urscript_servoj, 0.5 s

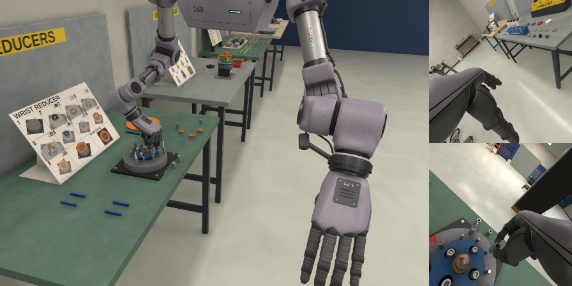R joints -36 17 118 50 -90 -105, 120 -247 109, 0 0 -100, -33 94 0, 2, tips 14 34 124, 21 58 126, 5 44 65, -12 41 57, -27 39 53. L joints 22 23 86 23 -72 -2, 592 424 299, 0 0 -100, -100 0 0, 96, tips 15 12 123, 26 -105 124, 5 -106 125, -16 -106 122, -40 -102 103. Torso joints 732. Base. Camera 1010 416 692, -81 -36 -46, -42 91 3
servoj([-0.6284, 0.2917, 2.0511, 0.8690, -1.5625, -1.8331]) # right
rq_move(251) # right
set_thumb([0.014, 0.034, 0.124]) # right
set_index([0.021, 0.058, 0.126]) # right
set_middle([0.005, 0.044, 0.065]) # right
set_ring([-0.012, 0.041, 0.057]) # right
set_little([-0.027, 0.039, 0.053]) # right
servoj([0.3910, 0.4010, 1.5039, 0.4093, -1.2552, -0.0274]) # left
rq_move(0) # left
set_thumb([0.015, 0.012, 0.123]) # left
set_index([0.026, -0.105, 0.124]) # left
set_middle([0.005, -0.106, 0.125]) # left
set_ring([-0.016, -0.106, 0.122]) # left
set_little([-0.040, -0.102, 0.103]) # left
set_torso([0.732])
set_base([0.000, 0.000, 0.0000])

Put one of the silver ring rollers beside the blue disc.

servoj([-0.6254, 0.3012, 2.0357, 0.8751, -1.5514, -1.8414]) # right
rq_move(255) # right
set_thumb([0.017, 0.045, 0.121]) # right
set_index([0.020, 0.047, 0.121]) # right
set_middle([0.005, 0.045, 0.064]) # right
set_ring([-0.012, 0.042, 0.056]) # right
set_little([-0.028, 0.040, 0.051]) # right
servoj([0.3905, 0.4008, 1.5044, 0.4085, -1.2544, -0.0272]) # left
